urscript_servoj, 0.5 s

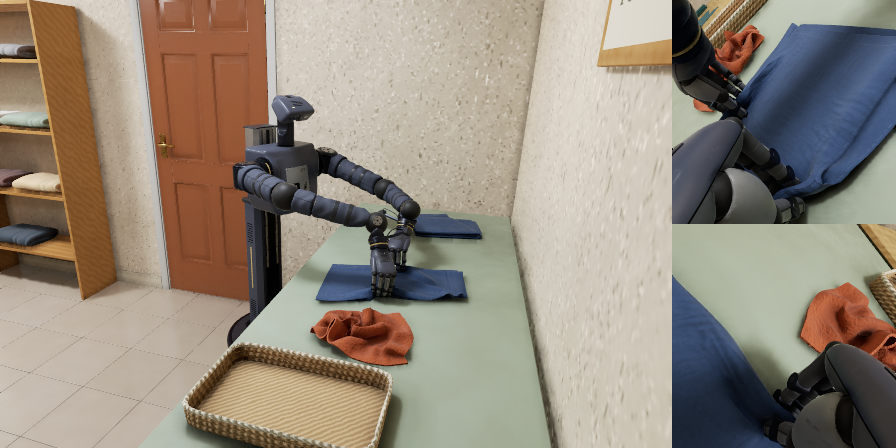R joints 91 20 -107 54 66 -68 81, 736 -215 17, -4 3 -100, 79 -61 -5, 2, tips 16 34 125, 23 51 126, 3 51 126, -13 47 122, -27 49 110. L joints 74 9 -72 53 94 -60 -42, 644 -54 19, 2 -7 -100, -23 97 -7, 3, tips 16 -32 125, 21 -50 126, 4 -51 126, -13 -47 121, -28 -49 110. Torso joints 584. Base. Camera 1458 -1304 691, -62 72 -33, 75 66 2
servoj([1.5860, 0.3412, -1.8727, 0.9380, 1.1585, -1.1897, 1.4148]) # right
rq_move(249) # right
set_thumb([0.016, 0.034, 0.125]) # right
set_index([0.023, 0.051, 0.126]) # right
set_middle([0.003, 0.051, 0.126]) # right
set_ring([-0.013, 0.047, 0.122]) # right
set_little([-0.027, 0.049, 0.110]) # right
servoj([1.2914, 0.1485, -1.2566, 0.9223, 1.6465, -1.0446, -0.7375]) # left
rq_move(246) # left
set_thumb([0.016, -0.032, 0.125]) # left
set_index([0.021, -0.050, 0.126]) # left
set_middle([0.004, -0.051, 0.126]) # left
set_ring([-0.013, -0.047, 0.121]) # left
set_little([-0.028, -0.049, 0.110]) # left
set_torso([0.584])
set_base([0.000, 0.000, 0.0000])

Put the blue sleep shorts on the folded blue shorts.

servoj([1.5993, 0.3404, -1.8977, 0.9456, 1.1771, -1.1824, 1.4221]) # right
rq_move(255) # right
set_thumb([0.019, 0.068, 0.110]) # right
set_index([0.018, 0.031, 0.117]) # right
set_middle([0.005, 0.039, 0.120]) # right
servoj([1.2992, 0.1546, -1.2758, 0.9286, 1.6619, -1.0367, -0.7335]) # left
rq_move(255) # left
set_thumb([0.019, -0.067, 0.109]) # left
set_index([0.019, -0.031, 0.116]) # left
set_middle([0.005, -0.040, 0.120]) # left
set_torso([0.616])
set_base([0.000, 0.000, 0.0002])
